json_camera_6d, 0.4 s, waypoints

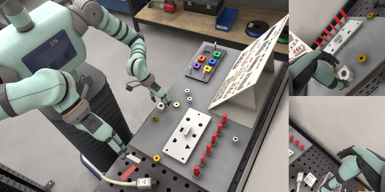R -85 121 568, 17 61 77, 75 43 -51, 81, tips 13 -10 103, 18 89 104, 3 89 105. L 72 32 997, 18 60 78, -81 -36 46, 49, tips 12 -9 105, 18 -70 106, 3 -70 105. Base. Camera 866, -18 -61 -78
{"right": {"position": [-0.085, 0.121, 0.568], "rotation": [0.640, -0.668, 0.380, 0.748, 0.429, -0.506], "gripper": 0.081, "thumb": [0.013, -0.010, 0.103], "index": [0.018, 0.089, 0.104], "middle": [0.003, 0.089, 0.105]}, "left": {"position": [0.072, 0.032, 0.997], "rotation": [-0.556, 0.712, -0.428, -0.812, -0.357, 0.461], "gripper": 0.049, "thumb": [0.012, -0.009, 0.105], "index": [0.018, -0.070, 0.106], "middle": [0.003, -0.070, 0.105]}, "base": [0.000, 0.000, 0.000]}

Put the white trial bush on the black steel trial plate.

{"right": {"position": [-0.085, 0.121, 0.568], "rotation": [0.640, -0.668, 0.379, 0.748, 0.431, -0.504], "gripper": 0.081, "thumb": [0.013, -0.010, 0.103], "index": [0.018, 0.089, 0.104], "middle": [0.003, 0.089, 0.105]}, "left": {"position": [0.076, 0.046, 1.016], "rotation": [-0.562, 0.710, -0.425, -0.808, -0.363, 0.463], "gripper": 0.039, "thumb": [0.014, -0.018, 0.105], "index": [0.018, -0.066, 0.106], "middle": [0.003, -0.068, 0.105]}, "base": [0.000, 0.000, 0.000]}
